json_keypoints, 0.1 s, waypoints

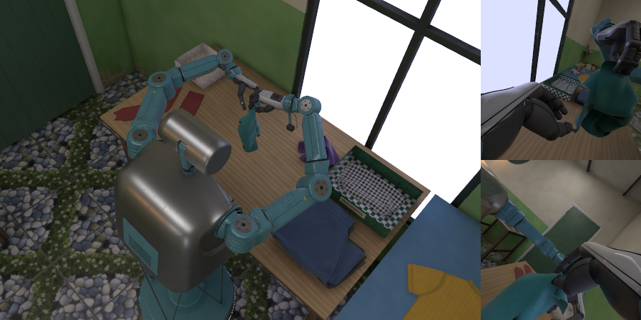R 487 72 353, -16 55 -82, -23 79 57, 0, tips 17 43 122, 21 57 125, 4 56 124. L 554 156 242, -60 -56 -57, -69 73 0, 17, tips 15 -31 124, 21 -63 125, 4 -63 125. Base. Camera -347 -609 1538, 43 38 -82, 69 -72 3
{"right": {"points": [506.5, 5.5, 451.5, 489.5, 63.7, 347.4, 484.8, 79.4, 358.8], "thumb": [17.0, 43.0, 122.2], "index": [21.5, 56.9, 125.0], "middle": [4.1, 55.5, 123.9]}, "left": {"points": [625.5, 223.3, 311.1, 541.5, 169.0, 242.3, 566.7, 142.4, 242.3], "thumb": [15.1, -31.2, 124.3], "index": [21.0, -62.8, 125.3], "middle": [4.0, -62.9, 125.1]}, "base": [0.0, 0.0, 0.000]}

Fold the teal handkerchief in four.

{"right": {"points": [506.0, 5.1, 451.3, 489.3, 63.7, 347.4, 484.8, 79.5, 358.9], "thumb": [17.6, 56.3, 116.8], "index": [20.1, 44.4, 119.9], "middle": [4.4, 51.7, 122.0]}, "left": {"points": [622.4, 220.0, 309.1, 535.9, 168.4, 240.3, 566.2, 136.5, 240.3], "thumb": [15.1, -26.2, 124.3], "index": [21.0, -67.8, 125.3], "middle": [4.0, -67.9, 125.1]}, "base": [0.0, -0.2, 0.000]}
